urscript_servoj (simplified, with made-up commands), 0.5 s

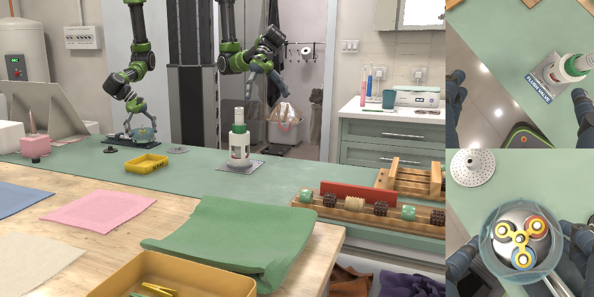R joints 1 -17 102 47 -95 36, 379 -97 60, 37 33 -87, 67 -75 0, 88, tips 0 -52 145, 12 53 147, -12 53 146. L joints 39 -1 117 45 -94 80, 486 433 239, 44 23 -87, 47 -88 0, 126, tips 0 75 145, 12 -74 147, -12 -74 147. Torso joints 812. Base. Camera 1931 543 465, -94 -18 -28, -18 98 -2
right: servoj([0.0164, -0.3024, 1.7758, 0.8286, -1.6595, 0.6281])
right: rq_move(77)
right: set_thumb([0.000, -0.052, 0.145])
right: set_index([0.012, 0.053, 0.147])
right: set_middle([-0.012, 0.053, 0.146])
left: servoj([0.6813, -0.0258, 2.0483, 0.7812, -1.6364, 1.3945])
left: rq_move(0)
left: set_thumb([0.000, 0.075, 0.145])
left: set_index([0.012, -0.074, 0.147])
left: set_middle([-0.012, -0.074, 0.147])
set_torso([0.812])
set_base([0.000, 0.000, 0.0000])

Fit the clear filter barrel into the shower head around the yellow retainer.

right: servoj([0.0168, -0.3019, 1.7733, 0.8282, -1.6585, 0.6264])
right: rq_move(55)
right: set_thumb([0.000, -0.058, 0.145])
right: set_index([0.012, 0.058, 0.146])
right: set_middle([-0.012, 0.058, 0.146])
